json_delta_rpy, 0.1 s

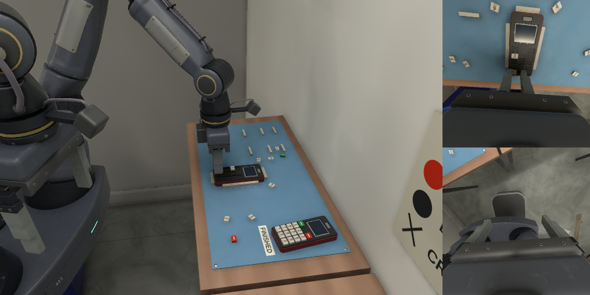R 285 -120 218, 0 0 -100, 0 -100 0, 110. L 428 237 35, 0 -1 -100, 28 -96 1, 18. Base. Camera 559 -406 533, -15 81 -56, 99 17 -3

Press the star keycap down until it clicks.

{"left": {"position": {"x": 0.2, "y": -0.6, "z": -3.9}, "rotation": {"roll": -0.2, "pitch": -0.1, "yaw": 0.0}}}
